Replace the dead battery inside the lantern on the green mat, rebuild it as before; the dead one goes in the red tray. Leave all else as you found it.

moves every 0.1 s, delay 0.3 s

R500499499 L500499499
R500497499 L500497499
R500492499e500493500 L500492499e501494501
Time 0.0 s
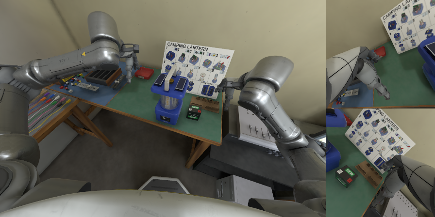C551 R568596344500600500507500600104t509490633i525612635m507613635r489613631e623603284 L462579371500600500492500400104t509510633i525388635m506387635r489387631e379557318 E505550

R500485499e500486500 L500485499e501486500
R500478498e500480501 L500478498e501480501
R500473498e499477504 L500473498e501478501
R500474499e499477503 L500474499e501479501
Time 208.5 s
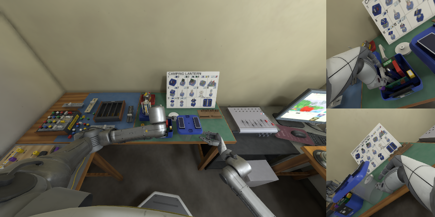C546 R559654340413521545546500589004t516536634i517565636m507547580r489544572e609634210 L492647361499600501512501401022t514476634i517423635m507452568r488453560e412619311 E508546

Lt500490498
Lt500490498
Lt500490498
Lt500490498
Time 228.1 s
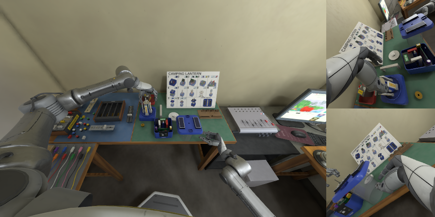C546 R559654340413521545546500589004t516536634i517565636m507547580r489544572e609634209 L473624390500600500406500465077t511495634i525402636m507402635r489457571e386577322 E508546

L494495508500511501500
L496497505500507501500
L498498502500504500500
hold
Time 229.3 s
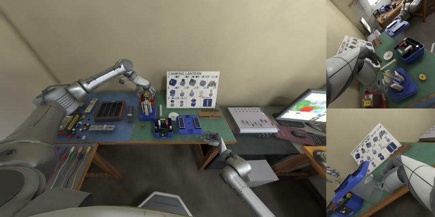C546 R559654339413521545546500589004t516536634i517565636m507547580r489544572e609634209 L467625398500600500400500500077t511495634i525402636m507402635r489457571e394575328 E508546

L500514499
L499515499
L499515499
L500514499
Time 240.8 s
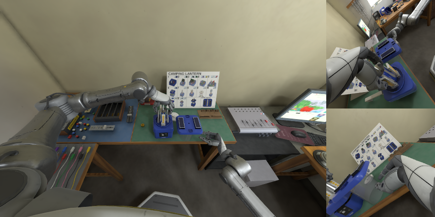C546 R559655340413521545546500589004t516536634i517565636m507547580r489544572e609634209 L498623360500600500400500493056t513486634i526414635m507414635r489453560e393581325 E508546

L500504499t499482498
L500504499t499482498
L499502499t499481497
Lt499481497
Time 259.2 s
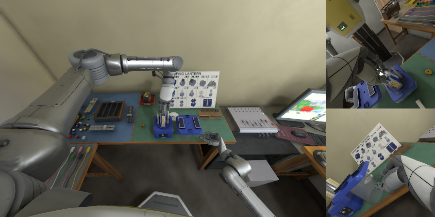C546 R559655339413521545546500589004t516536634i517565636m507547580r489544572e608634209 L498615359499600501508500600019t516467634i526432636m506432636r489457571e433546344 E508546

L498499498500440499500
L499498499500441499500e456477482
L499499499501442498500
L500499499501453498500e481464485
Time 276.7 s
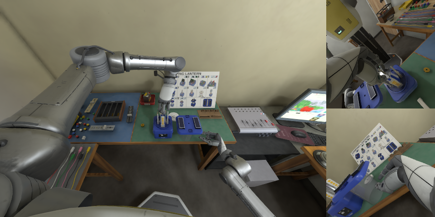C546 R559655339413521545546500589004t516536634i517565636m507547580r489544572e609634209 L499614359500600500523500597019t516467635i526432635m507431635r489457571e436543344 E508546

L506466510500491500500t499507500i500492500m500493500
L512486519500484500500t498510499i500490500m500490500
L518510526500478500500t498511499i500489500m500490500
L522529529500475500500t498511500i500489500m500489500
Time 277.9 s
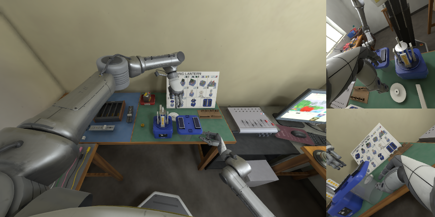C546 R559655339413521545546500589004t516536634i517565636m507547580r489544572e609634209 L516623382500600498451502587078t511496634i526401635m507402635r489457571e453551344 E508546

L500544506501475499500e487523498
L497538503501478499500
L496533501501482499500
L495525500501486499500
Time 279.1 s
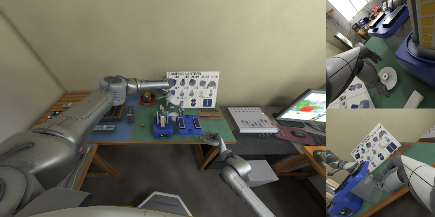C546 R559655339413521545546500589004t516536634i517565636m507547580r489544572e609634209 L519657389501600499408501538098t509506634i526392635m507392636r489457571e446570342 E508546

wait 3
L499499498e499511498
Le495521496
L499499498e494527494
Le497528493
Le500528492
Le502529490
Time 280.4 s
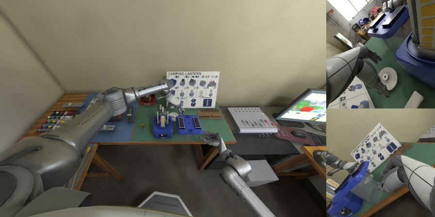C546 R559655339413521545546500589004t516536634i517565636m507547580r489544572e609634209 L519657389501600499408502539098t509506634i526392635m507392636r489457571e442585338 E508546

hold
hold
L499507499
L499515499500500499500
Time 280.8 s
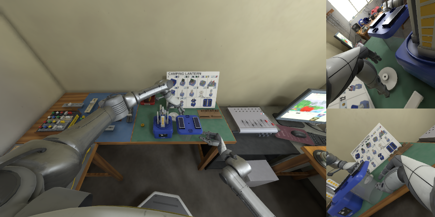C546 R559655339413521545546500589004t516536634i517565636m507547580r489544572e609634209 L519657389501600499408502538098t509506634i526392635m507392636r489457571e443589336 E508546

L499519499
L499517500
L499516499
L499513498
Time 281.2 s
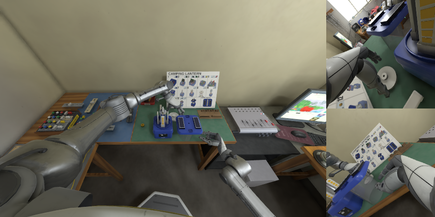C546 R559655339413521545546500589004t516536634i517565636m507547580r489544572e609634209 L519660389502600499408502539098t509506634i526392635m507392636r489457571e444591335 E508546

L499507498
L499502499
hold
Li500502500m500501500
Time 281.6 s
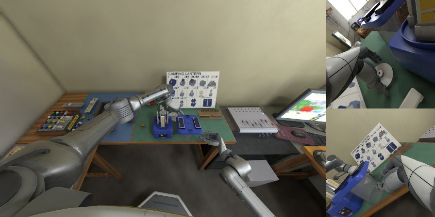C546 R559655339413521545546500589004t516536634i517565636m507547580r489544572e609634209 L519667389502600499408502539098t509506634i526392635m507392636r489457571e449593334 E508546

Lt501497500i500505500m500505500
Lt501493500i500508500m500508500
Lt502491500i500509500m500510500
Lt501491500i500504500m500505500
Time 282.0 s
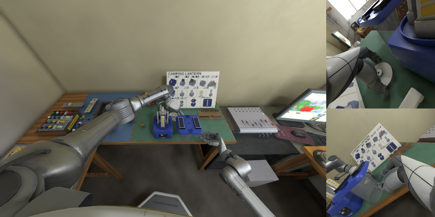C546 R559655339413521545546500589004t516536634i517565636m507547580r489544572e609634209 L519668389502600499408502539097t509506634i526393636m507393635r489457571e449593334 E508546

Lt500501500i500504500m500500499
Lt499498500i500501500m500503500
Lt500493501i500504501m500506500r500500497
Lt500486501i499505501m500508500
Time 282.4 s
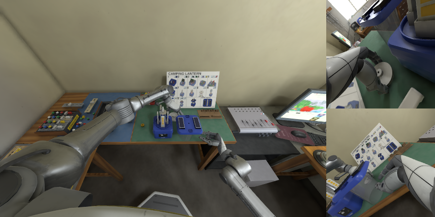C546 R559655339413521545546500589004t516536634i517565636m507547580r489544572e609634209 L519668389502600499408502539081t511498634i526402636m507401636r489457571e449593334 E508546

L499496498t500487500r500500497
L499493498t500487500i499505499r500500497
L499489499t500488500r500500497
L499486498t500487500i500506500m500508499r500500497
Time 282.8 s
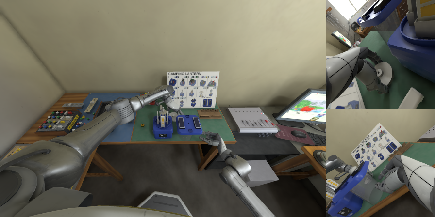C546 R559655339413521545546500589004t516536634i517565636m507547580r489544572e609634209 L519668390502600499408502539079t511498635i526404636m507402635r489457569e449593334 E508546

L499484498t500487500r500499497
L498485499t500487501r500499497
L499490499t500487501r500499497
Lt500487500r500499498
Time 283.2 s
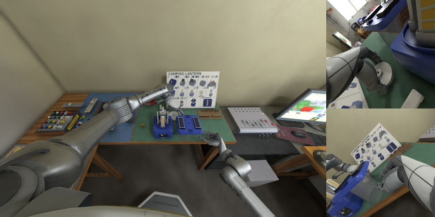C546 R559655339413521545546500589004t516536634i517565636m507547580r489544572e609634209 L519664389502600499408502539078t511497634i526404635m507402635r489456565e447593334 E508546

L499498499t500486500m500507500
L499498499t500486500r500498499
Lt500487500
Lt499487500
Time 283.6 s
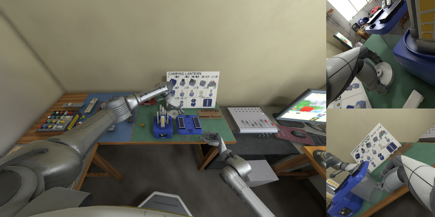C546 R559655339413521545546500589004t516536634i517565636m507547580r489544572e609634209 L519661389502600499408502539078t511498634i526404636m507402635r489455561e445591335 E508546

L499494499t499487500
L499485499t499487500
L498473498t499487500
L497461497t499487500e486483508
L496452495t499487501
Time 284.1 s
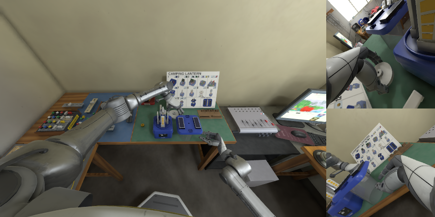C546 R559655339413521545546500589004t516536634i517565636m507547580r489544572e609634209 L519660389502600499408502539078t511497634i526404636m507402635r489453560e445591335 E508546

L495446492t499487501
L493443489t499487501
L490444486t499487500
L488446483t499487500e476477504
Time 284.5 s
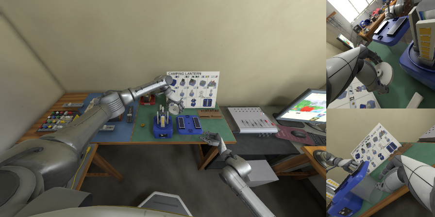C546 R559655339413521545546500589004t516536634i517565636m507547580r489544572e609634209 L518646389502600500408502539078t511497634i526404636m507402635r489453560e437585337 E508546

L485447479t499487500e474475503
L482450475t499487500
L479453470t499487500
L477458466t499487500
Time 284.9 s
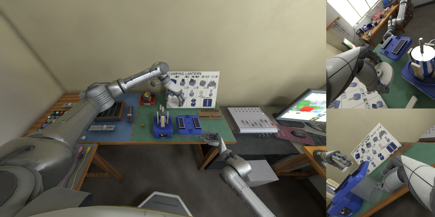C546 R559655339413521545546500589004t516536634i517565636m507547580r489544572e609634209 L516625384502600500408502538078t511497634i526404636m507402635r489453560e426577339 E508546

L474463462t499487500
L475477463t499487500
L477497467t499487500
L483514476t499487501
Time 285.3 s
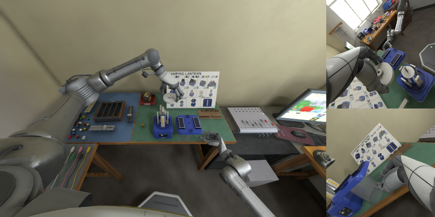C546 R559655339413521545546500589004t516536634i517565636m507547580r489544572e609634209 L507603372502600500408502538078t511497634i526404636m507402635r489453560e412568338 E508546

L491521488t499487501m500508499
L498517496t499487500
L500509498t499487500
Lt499487500
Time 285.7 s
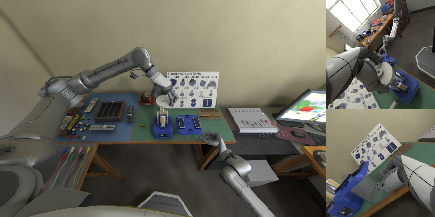C546 R559655340413521545546500589004t516536634i517565636m507547580r489544572e609634210 L498600359502600500408502538078t511497634i526404636m507402635r489453560e400568333 E508546

Lt499487500
Lt499487500
Lt499487500
Lt499487500
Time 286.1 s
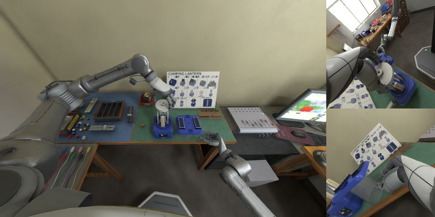C546 R559655339413521545546500589004t516536634i517565636m507547580r489544572e609634209 L498605358502600499408502539078t511497634i526404636m507402635r489453560e399571331 E508546

Lt499487500
Lt499487500
L500500499t499487500
L500504500499500499500t499487500
L499507501t499487500
L499508501t499487501
L499507499t499487501
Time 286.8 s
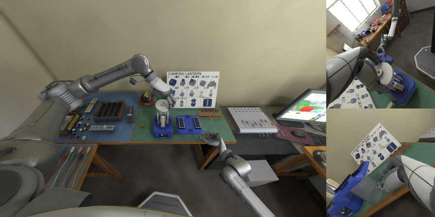C546 R559655340413521545546500589004t516536634i517565636m507547580r489544572e609634209 L498605358502600499408502539078t511497634i526404636m507402635r489453560e399571331 E508546

L499507498t499487500
L499510499t499486500i499504500
L500514499t499487500
L500516499t499487500
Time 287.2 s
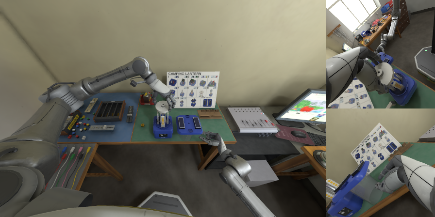C546 R559655339413521545546500589004t516536634i517565636m507547580r489544572e609634209 L498608358503600498408503539078t511497634i526405636m507402635r489453560e399573331 E508546

L500516499t499487500
L499513499t499487500
L499509499t499487500
L500506499t499487500
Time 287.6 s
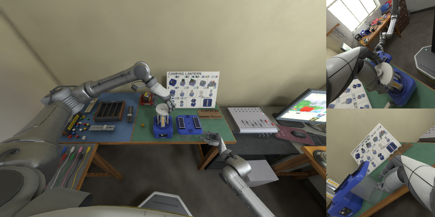C546 R559655340413521545546500589004t516536634i517565636m507547580r489544572e609634209 L498613358503600498408503539078t511497634i526404636m507402635r489453560e399577330 E508546

L500505499t499487500
L500503499t499487500e500500500
Lt499487500e500497501
L499500499t499487500
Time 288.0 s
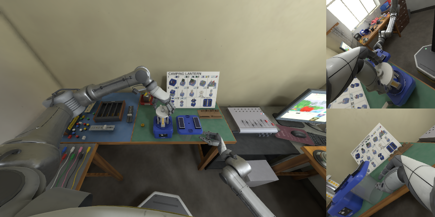C546 R559655340413521545546500589004t516536634i517565636m507547580r489544572e609634209 L498619358503600498408503539078t511497634i526404636m507402635r489453560e399579329 E508546

Lt499487500
Lt498487500
Lt498487500i500505500
Lt498487500
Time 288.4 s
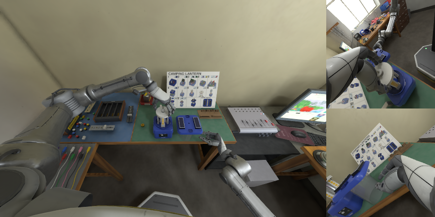C546 R559655340413521545546500589004t516536634i517565636m507547580r489544572e609634210 L498619358503600498408503539078t511497634i526404636m507402635r489453560e399579330 E508546

Lt498487500
Lt498487501
Lt498487501
Lt498487500
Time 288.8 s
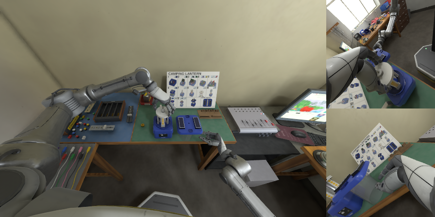C546 R559655340413521545546500589004t516536634i517565636m507547580r489544572e609634210 L498619358503600498408504539078t511497634i526404635m507402635r489453560e399579329 E508546

Lt498486500
Lt498486500
Lt498487500
Rt500498501i500503501m500500501 Lt498487500
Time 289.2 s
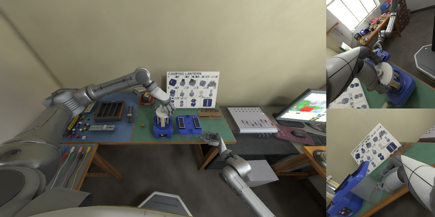C546 R559655340413521545546500589004t516536634i517565636m507547580r489544572e609634210 L498619358503600498408504539078t511497634i526404635m507402635r489453560e399579329 E508546

Rt498488502i500516502m499501513r500499506 Lt498487500
Rt495472502i503531502m498513536r499503530 Lt498487500
Rt494462499i507536500m497545550r498526553 Lt498487500
Rt495467497i507530497m500555538r497565550 Lt498487500
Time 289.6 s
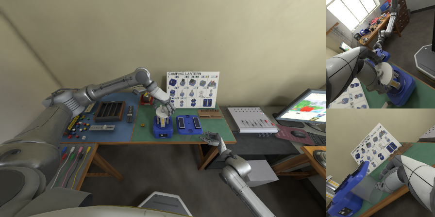C546 R559655340413521545546500589005t516536635i517566636m507547581r489544572e609634210 L498619358503600498408504539078t511497634i526404635m507402635r489453560e399579329 E508546

Rt497480496i505516497m502549516r500565526 Lt498487500
Ri502507498m502526502r502536505 Lt498487500
Rr502514498 Lt498487500
Lt498487500
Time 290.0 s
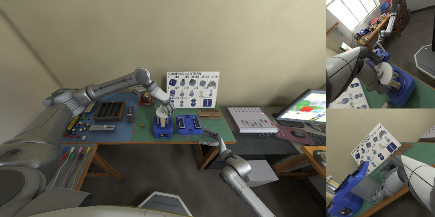C546 R559655340413521545546500589082t510498635i523605637m504586633r487571627e609634210 L498619358503600498408504539078t511497634i526404635m507402635r489453560e399579329 E508546

Lt498487500
Lt498489500i499504500m500506499
R495500502 Lt499495500i500502500m500503500
R489500505500499500500 Lt500501500i500499500m500500501
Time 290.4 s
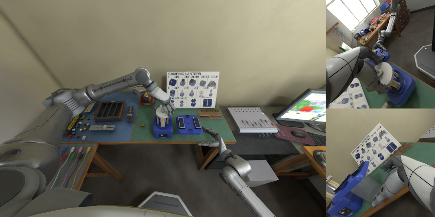C546 R559655340413521545546500589104t509490633i525613635m506612635r489612632e609634210 L498619358503600498408504539078t511497634i526404635m507402635r489453560e399579329 E508546

R480500510500498500500 Lm500499500
R474501514500498500500 Li500499500
R469502516 Lt500501500i500499500m500499500
R466502516 Lt500502500i500498500m500498500
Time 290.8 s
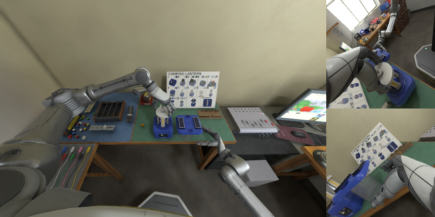C546 R557655341413521545546500589104t509490633i525613635m506612635r489613631e608635211 L497619358503600498408503539079t511498634i526404635m507401635r489453560e399579329 E508546

R470501513500500499500 L500493499t499506500i500493500m500493500r500501502
R477501510 L500484499t499506500i500491500m500493500r500502505
R485501506 L500472499t499503500r500501506
R491500504t501504501i500499500m500499500r500499500 L500463498t500499500i499502500m500502500r500502509
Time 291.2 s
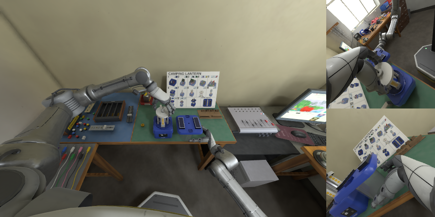C546 R547656346412521543544500590104t509490633i525613635m506612635r489613631e599641218 L497620358503600498408503539082t510499634i526402635m507400635r489453560e399579329 E508546

R496499501t501507501i500496501m500496500r500495500 L496456500500498500500t501495500i499508500m500507500
R498499500t501509501i500492501m500492500r500492500 L491453502500496500500t501492500i500510500m500510500
Rt501504500i500490500m500490500r500490500 L477470506500491501500t502490500i500510500m500510500
Rt501503500i500501500m500495500r500495500 L463495510500486501500t502490500i500510500m500510500
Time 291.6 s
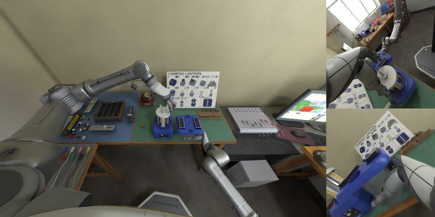C546 R538656350412521543544500590104t509491633i525612635m506612635r489613631e593644221 L497610358503600499408503539095t510505634i526394635m507394635r489455568e399574331 E508546

Rt500501500i500503500m501500500r500499500 L456517512500483501500t502489500i500511500m500510500
Rt500509501i500497500m500499500r500499500 L456528512500483501500t502489500i500511500m500511500
Rt501518502i500488501m500496500r500498500 L462535510500485501500t502489500i500510500m500511500
Rt501526501i500486501m500493500r500496501 L466539509500487501500t502491500i500505500m500505500e476511477
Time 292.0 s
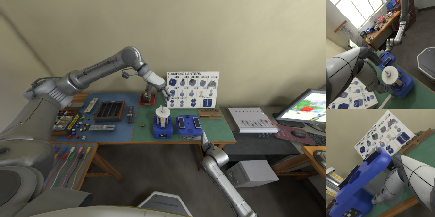C546 R537656351412521543544500590091t510496634i524604636m506604635r489604631e592644221 L491597360502600499405502530074t511495634i526406635m507405635r489456572e391567328 E508546

R501497499t501525501i500490501m500493500r500495501 L472542508501489501500t500497500i500503500m500504500
R501494499t501525500i500489501m500492500 L476544507501490501500t500498500
R500490499t501525500r500496500 L480548505500491501500i500502500
R500486499t501525500 L483549504500493501500t500492499i500505499m500504499r500500498
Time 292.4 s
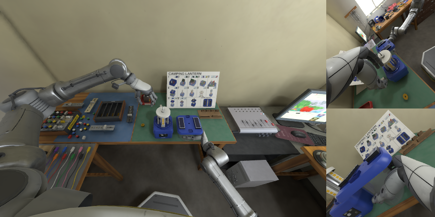C546 R538656351412521543544500590088t510499634i525603636m506604635r489604631e593644222 L472612366502600499400502505045t514480634i525420635m507419635r489456572e378571317 E508546

R501484499t500524500 L488550502501495501500t500499500i501500500m500501500r500500499
R501484499t500524500r500495501 L491551501501496500500i500499500r500500501
R501489499t500524500 L494548500501498500500t500502501r500500501
Rt500524500 L497543500501499500500
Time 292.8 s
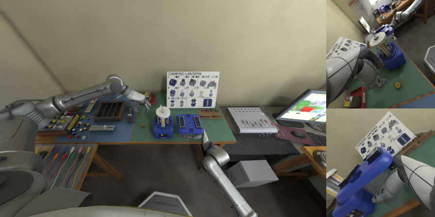C546 R537653351412521543544500590088t510499634i525603636m507604635r489604631e593644221 L463632369501600499400501492039t514477634i525423635m507422635r489456571e374579310 E508546

R500498499t500524500r500496500 L499534500
Rt500524500 L500524499
Rt500524500 L500512498
Rt500524500r500495501
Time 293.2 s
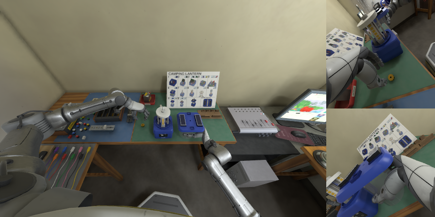C546 R538649351412521543544500590088t510499634i525603636m507604635r489604631e593644222 L460650370501600499401501488039t514477634i526422635m507422635r489456572e375589307 E508546

Rt500524500 L501499499
R501499499t500524500
Rt500524500r501496500
Rt500525500
